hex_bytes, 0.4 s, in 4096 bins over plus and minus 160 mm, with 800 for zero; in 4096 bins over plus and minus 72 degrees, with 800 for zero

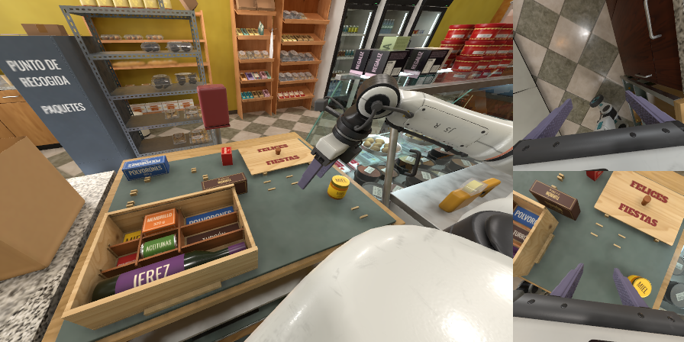R 164 330 386, -20 95 24, 78 1 62, 72. L -451 380 -273, 0 100 0, -18 0 98, 128. Base. Head -40 38. Camera 473, 0 62 79, 100 0 0

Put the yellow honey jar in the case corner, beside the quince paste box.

6A1C7C7A482786679470A800800800800800800000800800800800800
